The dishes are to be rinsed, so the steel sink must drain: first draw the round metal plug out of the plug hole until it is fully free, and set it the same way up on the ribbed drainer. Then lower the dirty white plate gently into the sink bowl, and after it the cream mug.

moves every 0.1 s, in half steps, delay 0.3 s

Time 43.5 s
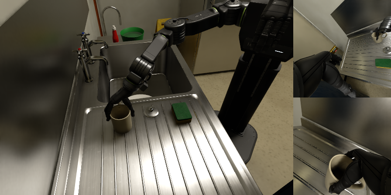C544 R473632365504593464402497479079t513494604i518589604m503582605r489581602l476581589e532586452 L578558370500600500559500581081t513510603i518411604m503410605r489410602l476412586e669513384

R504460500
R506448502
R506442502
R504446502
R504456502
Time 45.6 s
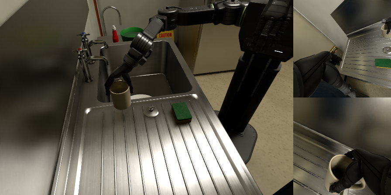C544 R471618388500593464401496488079t512494604i518590604m503581605r489581602l476581589e526580475 L578559370500600500559500581081t513510603i518411604m503410605r489410602l476412586e669513384

R492544624502532498500
R490566614502538498500
R490584606502542500500
R488592602502544500500
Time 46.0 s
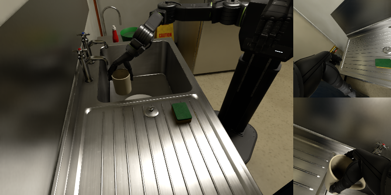C544 R470619411496593464400496500079t512494604i518590604m503581605r489581602l476581589e526580495 L578559370500600500559500581081t513510603i518411604m503410605r489410602l476412586e669513384

R488596602500546500500
R488596600500546500500
R488596600500548500500
R488596600502548500500t501512502m501491500
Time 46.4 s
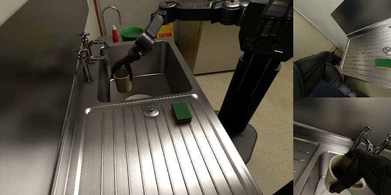C544 R468632426489593466402496521079t512494604i518590604m503581605r489581602l476581589e529582505 L578559370500600500559500581081t513510603i518411604m503410605r489410602l476412586e669513384

R486596600502546500500
R486596600502546500500
R488594604502542500500
R488590606502540500500e500518494
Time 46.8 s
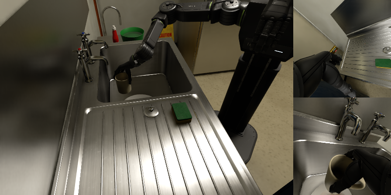C544 R465648443481593470411497546079t512494604i518590604m503582605r489581602l476581589e530585509 L578559370500600500559500581081t513510603i518411604m503410605r489410602l476412586e669513384

R490584610502534500500e502516498
R488580610500530502500e502518498
R490578614500528502500
R490578612500526500500
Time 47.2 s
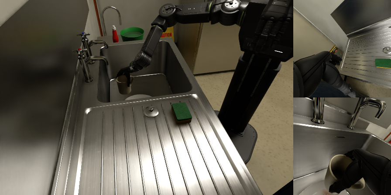C544 R462665460474594476425497567079t513494604i518590604m504581606r489581602l476581589e531589509 L578559370500600500559500581081t513510603i518411604m503410605r489410602l476412586e669513384

R492576604502524500500
R492574590502520500500
R496570566502516500500
R498564544
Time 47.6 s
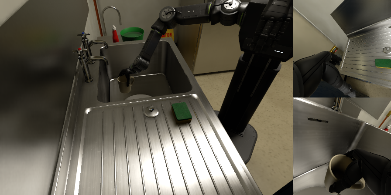C544 R459681481470593481439497579079t513494604i518590604m504581606r489581602l476581589e531592509 L578559370500600500559500581081t513510603i518411604m503410605r489410602l476412586e669513384

R502556522500506500500
R504546510
R504536502
R504526500
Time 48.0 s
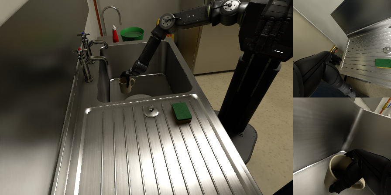C544 R458693492469594484446497584079t513494604i518590604m504581606r489581602l476581589e531599505 L578559370500600500559500581081t513510603i518411604m503410605r489410602l476412586e669513384

R504516500
R504508500
hold
hold
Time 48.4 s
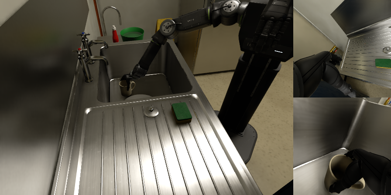C544 R458700493469594484447497585079t513494604i518590604m504581606r489581602l476581589e532605501 L578559370500600500559500581081t513510603i518411604m503410605r489410602l476412586e669513384

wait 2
Rt500506501i499494502m500495500
Rt499500500i499500500m499500500l500501500
R502496500t500499500i500501500m500501500r500501500
R502494502t500498500i500500499m500501500r500502500l500502499
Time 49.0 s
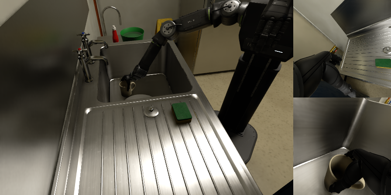C544 R458701493469594484447497585079t513494604i518590604m504581606r489581602l476581589e532606500 L578559370500600500559500581081t513510603i518411604m503410605r489410602l476412586e669513384

R502486502t500498500i500500499m500502500r500503500l500502499
R502478502t500498500i500499499m500503500r500504500l500502499
R502462500t500494498i500507494m500510498r500512498l501506496
R502448500t499489494i500514489m500513495r500514495l500510493
R502432500t499491494i500513490l500509494
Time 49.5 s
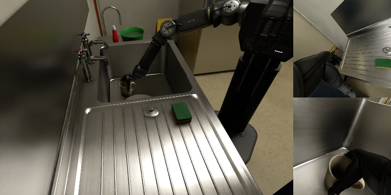C544 R458700493469594484447497585081t513488603i518593602m504584606r489584602l476583588e532606500 L578559370500600500559500581081t513510603i518411604m503410605r489410602l476412586e669513384

R500420500t500496497i500504497l499507495
R496404498t500501501i500497503
R492392498t501502502i500494505l500502499
R490380498i500495504
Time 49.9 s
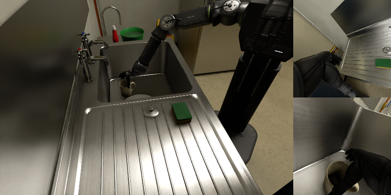C544 R458692493469594484447496585081t512478597i518606593m503597601r489597598l476593582e532600505 L578559370500600500559500581081t513510603i518411604m503410605r489410602l476412586e669513384

R488374498t500501500i500495503
R486372498
R486372500
R486376500
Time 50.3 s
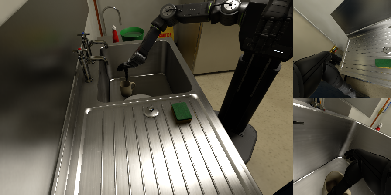C544 R457674493469594484447496585081t513480599i518600598m503598601r489598597l476596580e533590513 L578559370500600500559500581081t513510603i518411604m503410605r489410602l476412586e669513384

R488384500
R492406498
R494428500
R498458498
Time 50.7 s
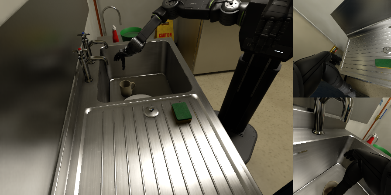C544 R454653492469594484447497585081t513481599i518597599m503598601r489598597l476595580e535583521 L578559370500600500559500581081t513510603i518411604m503410605r489410602l476412586e669513384

R500478500
hold
hold
hold
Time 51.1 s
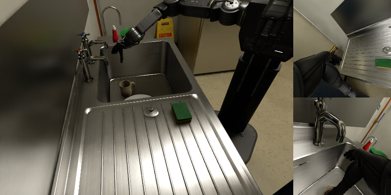C544 R453642492469594484447497585081t513481599i518597599m503598601r489598597l476595580e537580524 L578559370500600500559500581081t513510603i518411604m503410605r489410602l476412586e669513384

hold
hold
R502498500
R500500498
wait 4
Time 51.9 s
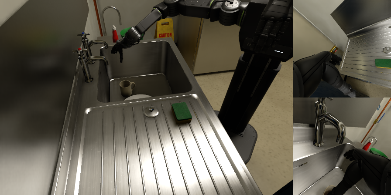C544 R452642492469594484447497585081t513481599i518597599m503598601r489598597l476595580e537580524 L578559370500600500559500581081t513510603i518411604m503410605r489410602l476412586e669513384

hold
hold
hold
hold
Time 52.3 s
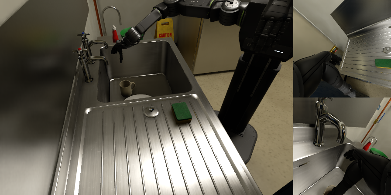C544 R452642492469594484447497585081t513481599i518597599m503598601r489598597l476595580e537580523 L578559370500600500559500581081t513510603i518411604m503410605r489410602l476412586e669513384

hold
hold
hold
hold
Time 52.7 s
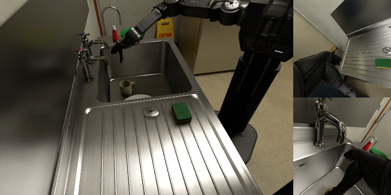C544 R452642492469594484447497585081t513481599i518597599m503598601r489598597l476595580e537580523 L578559370500600500559500581081t513510603i518411604m503410605r489410602l476412586e669513384

done
